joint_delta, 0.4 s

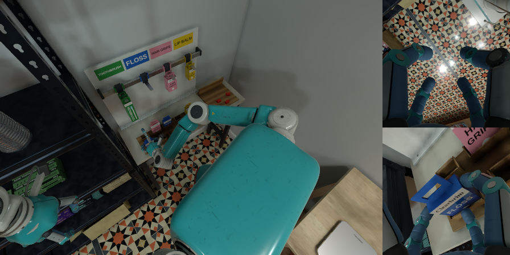R joints 78 0 -111 70 26 -82 -51, 528 2 64, 85 -19 -50, -49 11 -87, 124, tips 0 -98 105, 31 0 124, 0 39 123, -31 0 123. L joints 109 95 -64 114 -51 115 -37, 294 359 516, 1 0 -100, 0 -100 0, 48, tips 0 31 123, 30 0 124, 0 -30 124, -30 0 124. Torso joints 576. Base. Camera 61 186 976, 33 -39 -86, -75 -67 1

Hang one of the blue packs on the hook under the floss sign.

R537522509551524482503499t500499500i488500496m500501500r513500496 L500501500501500499500501t500500500i500500500m500500500r500500500 B500500500
